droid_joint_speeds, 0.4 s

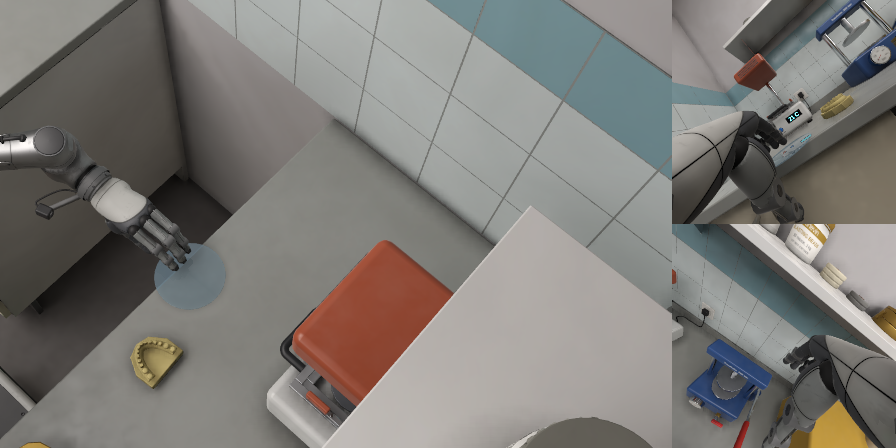R joints 117 44 -68 113 89 -96 94, 548 34 582, 0 0 -100, 100 0 0, 104, tips 9 -10 133, 25 112 135, 7 113 135, -11 113 131. L joints -35 9 47 106 108 -47 -81, 260 585 -4, 68 6 -73, -73 -6 -68, 87, tips 10 1 134, 24 -101 136, 7 -104 136, -11 -101 131. Torso joints 893. Camera 758 298 1389, -20 35 -91, 75 65 8

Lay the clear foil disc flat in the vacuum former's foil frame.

[0.00, 0.00, 0.00, 0.00, 0.00, 0.00, 0.00, 0.00, 0.000, 0.000, 0.000, 0.000, 0.000, 0.000, 0.000, 0.000, 0.000, 0.000, 0.000, 0.000, 0.19, -0.11, 0.24, -0.30, 0.40, -0.32, -0.47, 0.29, 0.002, -0.015, 0.000, 0.000, 0.014, 0.000, 0.000, 0.012, 0.000, 0.000, 0.014, 0.000, 0.000]
